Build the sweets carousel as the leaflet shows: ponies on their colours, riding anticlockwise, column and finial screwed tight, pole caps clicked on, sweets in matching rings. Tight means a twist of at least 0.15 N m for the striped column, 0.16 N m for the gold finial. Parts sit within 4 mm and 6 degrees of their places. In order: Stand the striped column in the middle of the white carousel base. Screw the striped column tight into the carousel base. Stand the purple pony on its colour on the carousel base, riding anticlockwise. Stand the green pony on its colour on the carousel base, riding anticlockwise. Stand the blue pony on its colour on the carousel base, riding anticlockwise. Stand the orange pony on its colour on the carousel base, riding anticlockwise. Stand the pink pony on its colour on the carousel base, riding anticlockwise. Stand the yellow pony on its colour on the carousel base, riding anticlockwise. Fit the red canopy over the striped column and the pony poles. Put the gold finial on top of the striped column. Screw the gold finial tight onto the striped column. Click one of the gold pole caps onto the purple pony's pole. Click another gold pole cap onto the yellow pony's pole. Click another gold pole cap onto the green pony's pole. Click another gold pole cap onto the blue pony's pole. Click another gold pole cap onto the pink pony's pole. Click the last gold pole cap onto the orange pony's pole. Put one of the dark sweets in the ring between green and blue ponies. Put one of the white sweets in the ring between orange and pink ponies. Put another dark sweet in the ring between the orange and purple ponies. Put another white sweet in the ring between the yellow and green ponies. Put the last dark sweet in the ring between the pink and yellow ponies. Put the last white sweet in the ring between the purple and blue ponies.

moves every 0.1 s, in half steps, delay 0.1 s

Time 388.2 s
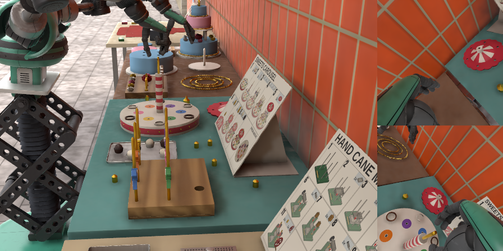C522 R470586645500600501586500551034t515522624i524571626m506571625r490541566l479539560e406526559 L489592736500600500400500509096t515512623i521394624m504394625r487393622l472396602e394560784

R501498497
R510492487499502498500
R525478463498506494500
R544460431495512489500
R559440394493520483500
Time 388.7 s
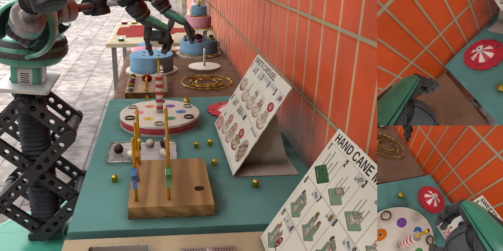C522 R474584640502600500587498549034t515522624i524571626m506571625r490541566l479539560e405526558 L489592736500600500400500509096t515512623i521394624m504394625r487393622l472396602e394560784

R564426359490526482500
R559418329490530482500e441526458
R548418303489532485500e435536456
R531428289493534488500e438550457
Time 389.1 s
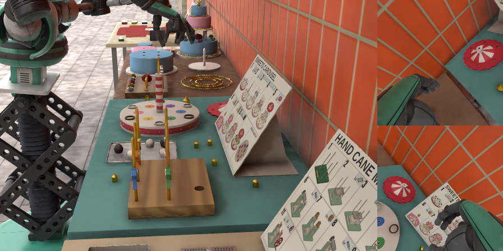C522 R486569611513599492594490533034t515522624i524571626m506571625r490541566l479539560e396531550 L489592736500600500400500509096t515512623i521394624m504394625r487393622l472396602e394560784

R510446285496532495500e446568460
R492470294501528502500e458574468
R479496315503522507500e473580477
R476518343507516510500e483580486
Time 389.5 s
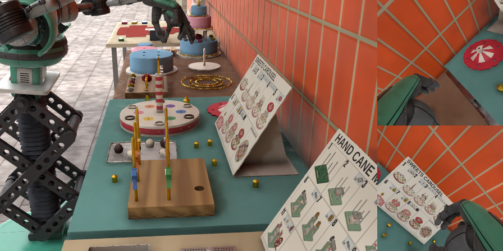C522 R488560569514598489598487513034t515522624i524571626m506571625r490541566l479539560e385544542 L489592736500600500400500509096t515512623i521394624m504394625r487393622l472396602e394560784

R475536376508508514500e492574492
R478544409510502513500e506566498 Le498502501
R484546437510498513500e514556503
R492540462509494511500e516548506
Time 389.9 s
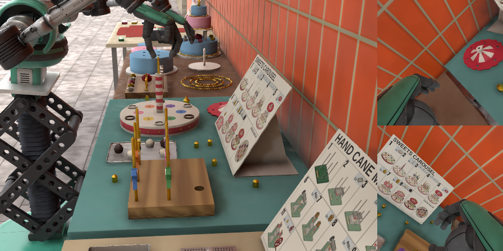C522 R483567546506600496600495507034t515522624i524571626m506571625r490541566l479539560e383560540 L489592736500600500400500509096t515512623i521394624m504394625r487393622l472396602e395560784

R494536476507494510500e516532506
R497520488502496506500e511518504
R498510496
hold
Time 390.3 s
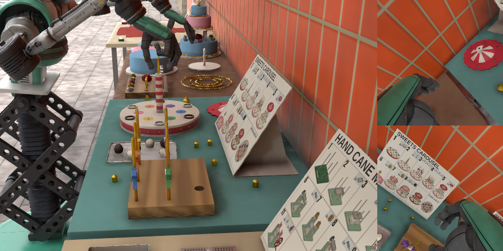C522 R482573542500600500599500511034t515522624i524571626m506571625r490541566l479539560e386567541 L489592736500600500400500509096t515512623i521394624m504394625r487393622l472396602e394560784

R498498501
hold
hold
R507510495500488500500t500504500i500495500m500497500
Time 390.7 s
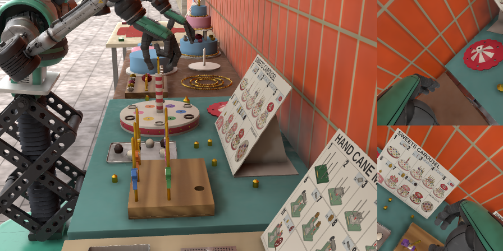C522 R482573542500600500599500511034t515522624i524571626m506571625r490541566l479539560e386568541 L489592736500600500400500509096t515512623i521394624m504394625r487393622l472396602e395560784

R512522488500476500500t500505500i500494500m500496500
R516530482500468500500t500505500i500494500m500496500e514494503
R519532479502464499500t500505500i500494500m500496500e530508509
R520534481502462499500t500505500i500494500m500496500e541520515
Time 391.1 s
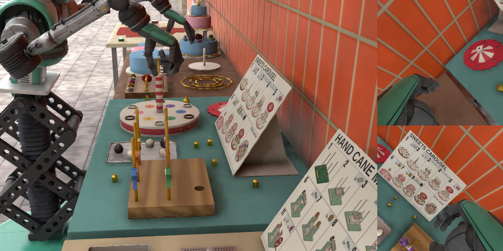C522 R483577540500600500597500524025t515526624i524566626m506567625r490541566l479539560e387566541 L489592736500600500400500509096t515512623i521394624m504394625r487393622l472396602e395560784

R519536483500462500500i500494500m500496501e545524520
R518538486500464500500t500504500i500494500m500496501e546520521
R514538487500464500500t500505500m500495500
R510538489499464498500m500494500
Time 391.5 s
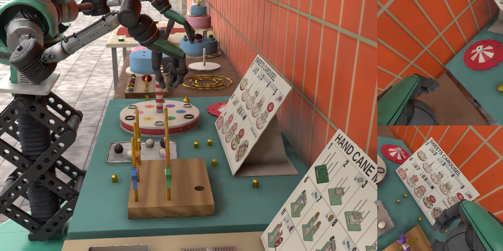C522 R488585536500600501586500551013t515532625i524558626m506562626r490541566l479539560e396570545 L489592736500600500400500509096t515512623i521394624m504394625r487393622l472396602e394560784

R508540492497464499500m500498500
R505536496498468501500t500504499i499497499m500497499r500500499l500500499
R502530499500474500500t500502500i500499500m500498500r500499500l500499500
R500516500500484500500t500503499i500498499m500497499l500500499
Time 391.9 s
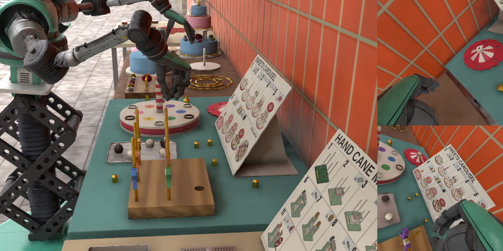C522 R489593535500600500572500570005t515537624i523555625m506558625r490541566l479539559e404572549 L489592736500600500400500509096t515512623i521394624m504394625r487393622l472396602e394560784

R500506500t500507498i500497499m500496499r500500498l500500498
Rt499500500i500501500m500501500r500501500l501500500
Rt500498501m500501501l500500501
Rm500502501r500500501
Rt500494500i499500500l500500501
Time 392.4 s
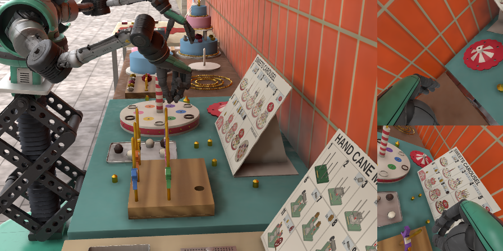C522 R489594535500600500568500573003t515538624i524555625m506556625r490541566l479539559e406572550 L489592736500600500400500509096t515512623i521394624m504394625r487393622l472396602e394560784

Rt500495500
Rt500494500
Rt499492501
Rt499492500i499500500
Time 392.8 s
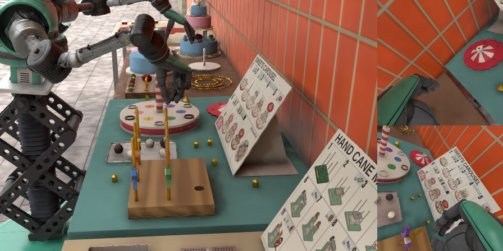C522 R489594535500600500568500573008t515533624i523555625m506556626r490540566l479539560e406572550 L489592736500600500400500509096t515512623i521394624m504394625r487393622l472396602e394560784

Rt499492500
Rt499493500
Rt499496500i499500500
Rt500498500
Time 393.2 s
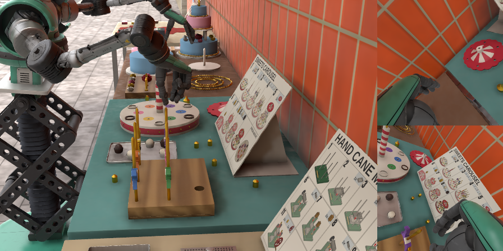C522 R489594535500600500568500573018t513523625i522555625m506556626r490540566l479539560e406572550 L489592736500600500400500509096t515512623i521394624m504394625r487393622l472396602e394560784

hold
hold
R487508514
R475516528
R471536530
